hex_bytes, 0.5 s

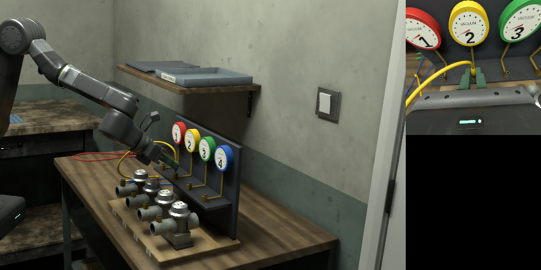R -67 470 1352, 70 59 40, 49 0 -87, 12. Base. Camera 648, 1 27 96, 100 -5 0

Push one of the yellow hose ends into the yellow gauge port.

7C27F78207FB878811FF2800800800
